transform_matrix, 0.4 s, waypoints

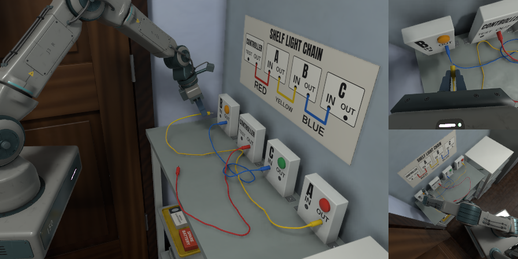R 560 424 112, 41 5 -91, 12 -99 0, 11. Base. Camera 474 -627 637, 4 87 -49, 100 -5 1
matrix: 0.904 0.125 0.408 0.560 0.113 -0.992 0.052 0.424 0.412 -0.001 -0.911 0.112; gripper: 0.011
base: 0.000 0.000 0.000

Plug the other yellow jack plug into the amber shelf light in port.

matrix: 0.872 0.294 0.391 0.575 0.265 -0.956 0.127 0.486 0.411 -0.008 -0.911 0.064; gripper: 0.005
